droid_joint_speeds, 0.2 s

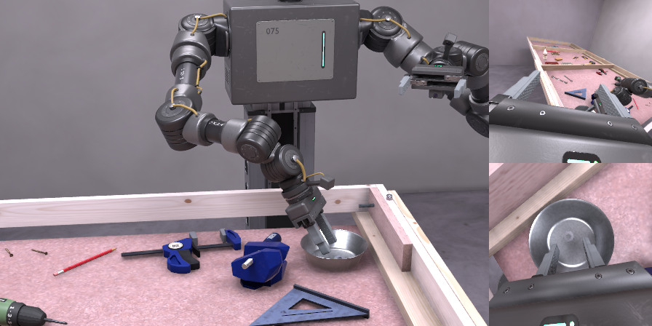R joints 67 15 -68 70 -63 -18 -112, 644 -24 799, 25 46 -85, 88 -47 1, 45. L joints 39 42 -10 134 -54 -35 -93, 575 214 1121, 85 -52 -7, -52 -85 -3, 110. Torso joints 678. Camera 2128 -398 1565, -93 12 -35, 13 99 -1

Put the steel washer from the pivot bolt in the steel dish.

[0.00, 0.29, 0.36, 0.59, -0.24, -0.05, 0.25, 0.54, -0.02, 0.00, 0.01, -0.01, 0.01, 0.01, -0.02, 0.00, 0.003]
